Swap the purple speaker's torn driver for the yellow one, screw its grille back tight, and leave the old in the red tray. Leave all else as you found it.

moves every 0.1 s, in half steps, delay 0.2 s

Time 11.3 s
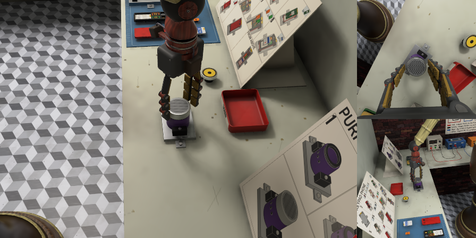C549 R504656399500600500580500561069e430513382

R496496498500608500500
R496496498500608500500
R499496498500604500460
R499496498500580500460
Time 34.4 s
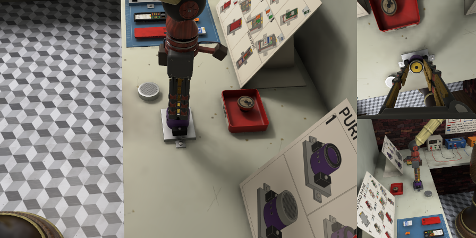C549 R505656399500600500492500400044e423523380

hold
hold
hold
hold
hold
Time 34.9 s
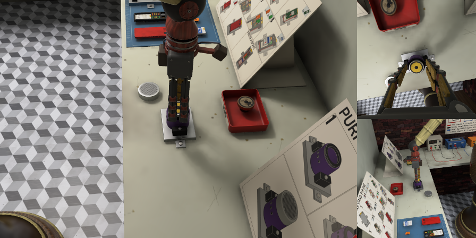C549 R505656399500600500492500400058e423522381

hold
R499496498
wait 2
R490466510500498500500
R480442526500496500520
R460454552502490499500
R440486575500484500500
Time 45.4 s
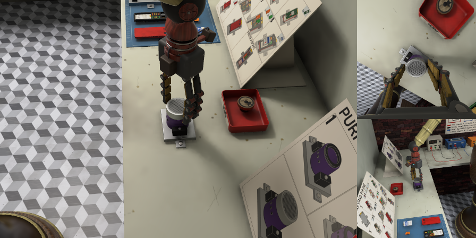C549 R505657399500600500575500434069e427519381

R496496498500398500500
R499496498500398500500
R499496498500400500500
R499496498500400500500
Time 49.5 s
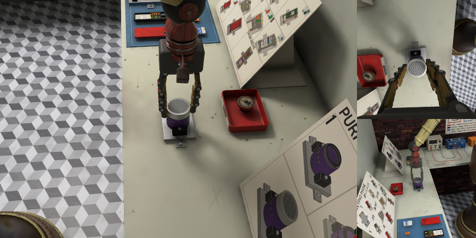C549 R504657399500600500400500493057e428517382

R499496498499600498500
R499496498500604500500
R499496498500604500500
R499496498499604498500
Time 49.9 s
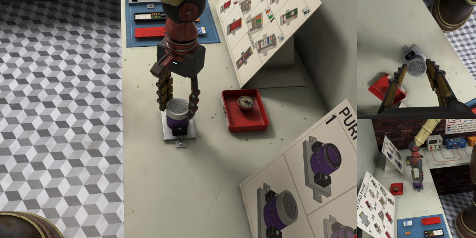C549 R504657399500600500415500552057e428517382

R499496498499604498500
R499496498499604498500
R499496498499604498500
R499496498499604498500
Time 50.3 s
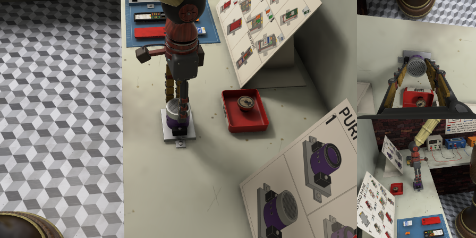C549 R504658399500600500485500599057e428517382

R499496498499604498500
R499496498499604498500
R499496498497604500500
R499496498498604501500
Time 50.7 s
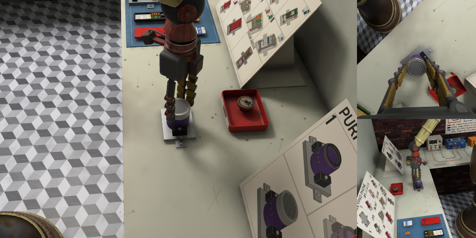C549 R504658399500600501559499581057e428516382

R499496498498606501500
R499496498498606501500
R499496498498600501500
R499496498500584500500
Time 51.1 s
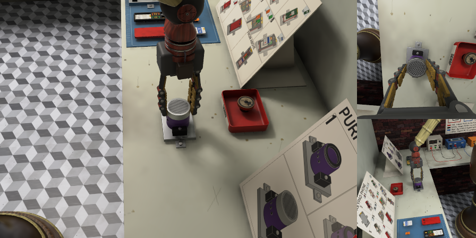C549 R504658399500600500597500525057e429516382

R499496498500566500500
R499496498500550500500
R499496498500538500500
R499496498500532500500
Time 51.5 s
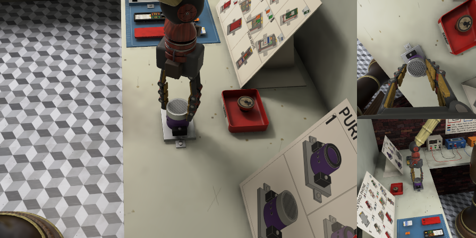C549 R504658399500600500593500463057e429516382

R499496498500528500500
R499496498500522500500
R498496497500498500500
hold
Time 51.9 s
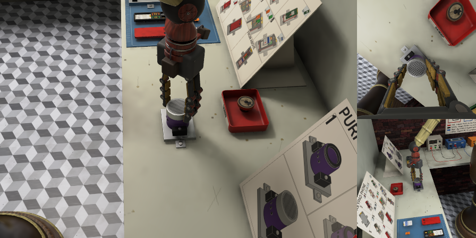C549 R504658399500600500582500442057e429516382

hold
hold
hold
R496496498500498500515
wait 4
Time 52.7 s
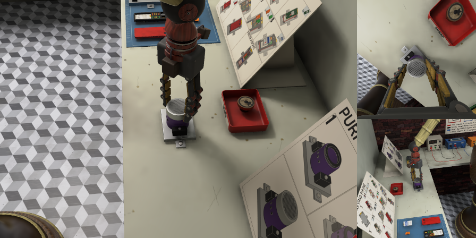C549 R505658399500600500582500442057e429516382

hold
hold
hold
R498494497
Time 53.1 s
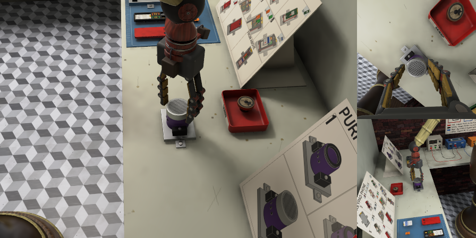C549 R504658399500600500582500443072e429516382

R498470497
R496440498503500498540
R493426498510500490540
R485430497516500485540
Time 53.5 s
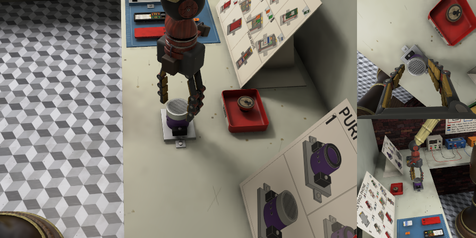C549 R504656399500600500582500443072e428515382

R482442496524500481540
R485452497525498480540
R485462494524500479540
R485462497524500479540
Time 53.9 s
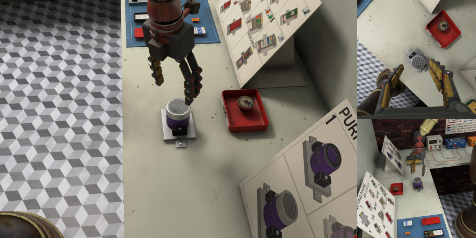C549 R502642399511599511582498443079e418502377

R485464497524500481537
R486466496522500483500
R489474496517500486500
R490478497514500489500
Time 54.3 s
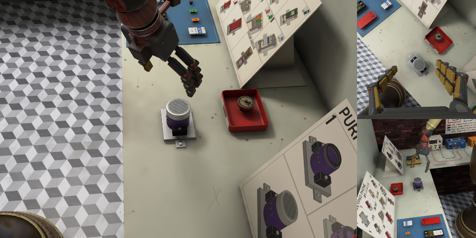C549 R499634399525593528582495443113e407496370

R496486498508500494500
R496494498503500498500
hold
hold
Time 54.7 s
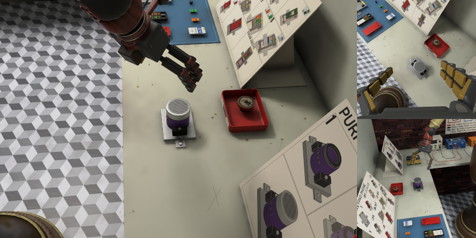C549 R498630398533587537581494442132e400496367

hold
hold
hold
hold
hold
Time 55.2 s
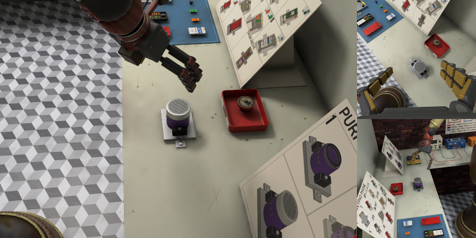C549 R498630398533587537581494442132e400496367

hold
hold
hold
hold
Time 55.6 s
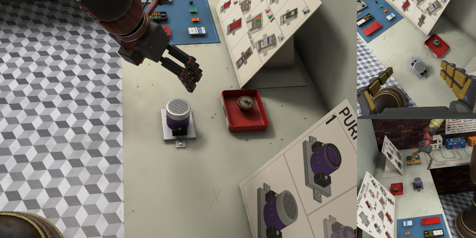C549 R498630398533587537581494442132e400496367

hold
hold
hold
hold
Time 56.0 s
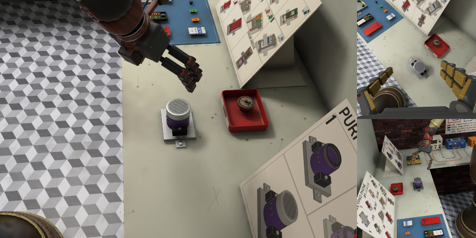C549 R498630398533587537581494442132e400496367

done
